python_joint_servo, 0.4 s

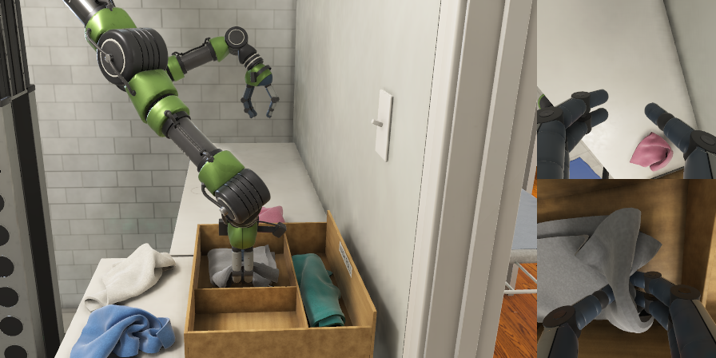R joints 40 46 11 35 -91 40, 515 -479 49, 0 13 -99, -1 -99 -13, 5, tips 0 -13 144, 12 9 146, -12 8 146. L joints 9 11 102 27 -77 143, 591 247 233, 6 -3 -100, 86 -50 7, 40, tips 0 29 145, 12 -28 147, -12 -28 147. Torso joints 795. Base. Camera 494 -1484 602, 7 94 -32, 100 -7 1
right.servo_j([0.691, 0.800, 0.186, 0.613, -1.584, 0.705])
right.gripper.move(0.005)
right.move_thumb(0.000, -0.013, 0.144)
right.move_index(0.012, 0.009, 0.146)
right.move_middle(-0.012, 0.008, 0.146)
left.servo_j([0.162, 0.187, 1.776, 0.468, -1.342, 2.496])
left.gripper.move(0.040)
left.move_thumb(0.000, 0.029, 0.145)
left.move_index(0.012, -0.028, 0.147)
left.move_middle(-0.012, -0.028, 0.147)
torso.move(0.795)
base.move(0.000, 0.000, 0.000)

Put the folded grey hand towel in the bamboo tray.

right.servo_j([0.690, 0.817, 0.149, 0.614, -1.569, 0.695])
right.gripper.move(0.008)
right.move_thumb(0.000, -0.019, 0.144)
right.move_index(0.012, 0.018, 0.146)
right.move_middle(-0.012, 0.018, 0.146)
